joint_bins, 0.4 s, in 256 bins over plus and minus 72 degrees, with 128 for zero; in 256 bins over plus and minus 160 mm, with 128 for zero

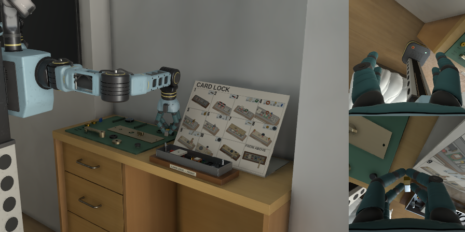R joints 93 103 -96 107 -86 80 -104, 371 -491 93, 12 10 -99, 31 -95 -6, 0, tips 19 -9 129, 19 5 128, -19 14 131, -19 -12 131. L joints 130 86 -96 134 -64 111 -14, 299 301 257, 0 0 -100, 39 -92 0, 112, tips 19 66 131, 19 -66 131, -19 -66 131, -19 66 131. Torso joints 652. Base. Camera -998 -1408 613, 81 52 -27, 54 -84 0

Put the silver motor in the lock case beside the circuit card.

130 138 127 104 132 128 111 0 128 128 128 128 128 128 128 128 128 128 128 128 128 128 128 128 128 128 128 255 128 128 128 128 128 128 128 128 128 128 128 128 128 128 128 128
